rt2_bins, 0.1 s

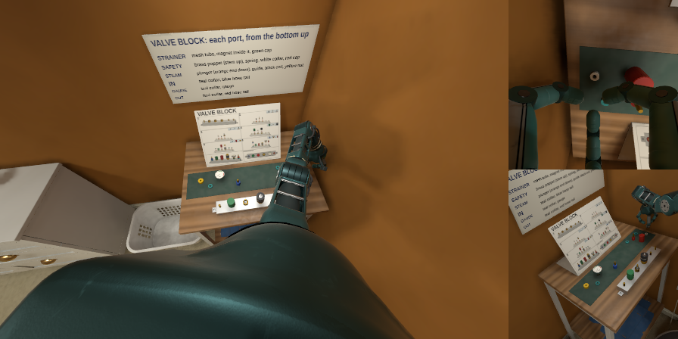R 641 -74 82, 4 -2 -100, -4 100 -3, 27, tips 0 -22 136, 19 11 136, -19 11 137. Base. Head 20 57. Camera 96 23 790, 51 18 -84, 34 -94 0

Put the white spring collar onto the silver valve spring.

0 128 128 121 128 128 128 209 128 128 128 128 128 128 128 128 128 128 128 128 128 128
